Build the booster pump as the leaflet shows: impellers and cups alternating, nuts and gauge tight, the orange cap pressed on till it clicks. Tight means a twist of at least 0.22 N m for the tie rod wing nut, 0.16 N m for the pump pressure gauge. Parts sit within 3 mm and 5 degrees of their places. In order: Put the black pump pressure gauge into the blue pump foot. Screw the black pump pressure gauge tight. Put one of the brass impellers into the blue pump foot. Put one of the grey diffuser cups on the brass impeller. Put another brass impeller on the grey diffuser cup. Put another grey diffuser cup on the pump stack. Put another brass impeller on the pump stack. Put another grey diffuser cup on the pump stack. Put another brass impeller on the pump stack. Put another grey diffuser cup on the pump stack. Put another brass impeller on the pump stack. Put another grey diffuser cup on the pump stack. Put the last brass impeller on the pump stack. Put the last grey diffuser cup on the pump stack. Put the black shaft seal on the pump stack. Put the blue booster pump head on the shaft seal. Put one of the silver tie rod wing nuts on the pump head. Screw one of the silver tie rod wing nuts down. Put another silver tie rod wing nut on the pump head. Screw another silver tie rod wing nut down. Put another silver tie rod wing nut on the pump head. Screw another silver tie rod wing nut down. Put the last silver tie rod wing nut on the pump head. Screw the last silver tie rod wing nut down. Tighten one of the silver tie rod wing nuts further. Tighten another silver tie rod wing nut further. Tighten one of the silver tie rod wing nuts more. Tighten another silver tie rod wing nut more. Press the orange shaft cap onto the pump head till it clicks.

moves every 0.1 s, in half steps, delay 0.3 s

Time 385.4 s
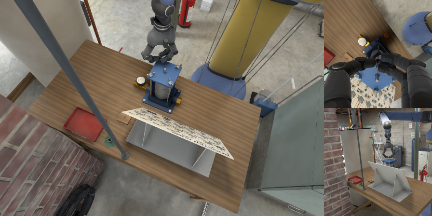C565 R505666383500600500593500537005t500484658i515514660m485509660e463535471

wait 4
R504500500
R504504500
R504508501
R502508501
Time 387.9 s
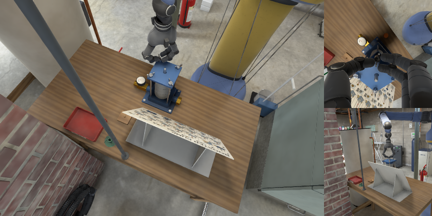C565 R506665383500600500593500537010t500481659i515516660m485511660e462535472

R509484504t500480516i500524518m500523516
R509492504t500484516
R509498504m500506507
R509498504m500505504
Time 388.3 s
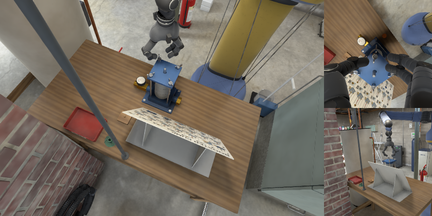C565 R508660384500600500593500537057t500460667i515541671m485539669e463533472

R511496506
R511496506
R511498504
R511500504
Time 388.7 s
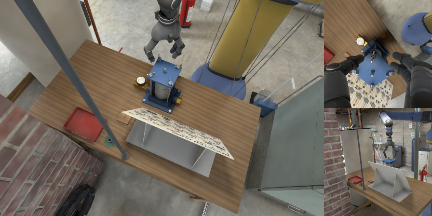C565 R509660384500600501593500537075t500450677i515548678m485547677e463533472

R509502504
R509502504
R509502504
R511502504
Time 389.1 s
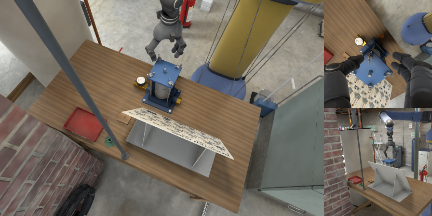C565 R511661385500600501593500537075t500450676i515548678m485549678e463534472

R511504506
R508502507
R507500515e497500514
R505500526
